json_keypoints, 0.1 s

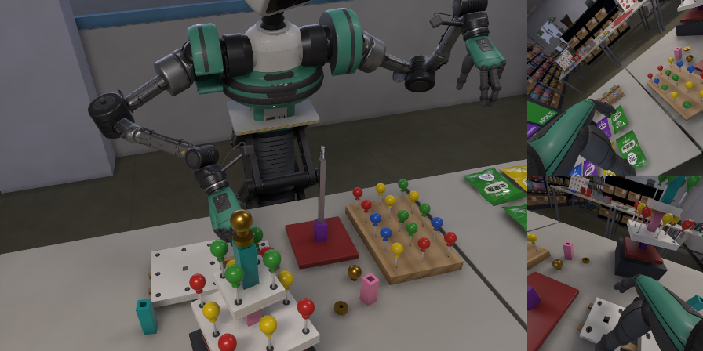R 530 -182 86, 3 36 -93, 100 -5 1, 96, tips 15 -10 124, 24 101 126, 6 104 126, -10 40 66, -21 39 60. L 374 447 295, 0 0 -100, -100 -1 0, 96, tips 15 9 124, 23 -103 125, 6 -103 125, -10 -40 66, -22 -39 59. Base. Camera 1255 -273 754, -82 15 -56, 21 98 -6
{"right": {"points": [527.1, -225.7, 198.0, 472.2, -179.8, 85.5, 588.1, -185.1, 86.6], "thumb": [15.0, -9.7, 123.8], "index": [23.8, 101.4, 125.8], "middle": [6.1, 103.6, 125.5], "ring": [-10.0, 40.4, 65.7], "little": [-21.2, 38.7, 59.6]}, "left": {"points": [374.4, 447.5, 414.8, 316.2, 446.9, 294.9, 432.2, 447.9, 294.7], "thumb": [15.2, 9.3, 123.9], "index": [23.2, -102.7, 125.0], "middle": [5.9, -103.0, 125.3], "ring": [-10.0, -39.9, 65.8], "little": [-21.6, -38.8, 59.4]}, "base": [0.0, 0.0, 0.000]}

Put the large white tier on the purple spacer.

{"right": {"points": [526.8, -276.5, 195.7, 471.9, -230.8, 83.3, 587.3, -236.1, 84.1], "thumb": [15.3, -9.4, 123.8], "index": [24.0, 103.5, 125.6], "middle": [6.1, 103.8, 125.5], "ring": [-10.0, 41.2, 65.7], "little": [-20.9, 38.8, 59.6]}, "left": {"thumb": [15.2, 9.7, 124.1], "index": [23.2, -102.8, 124.9], "ring": [-10.1, -40.3, 65.7], "little": [-20.6, -39.2, 59.4]}}
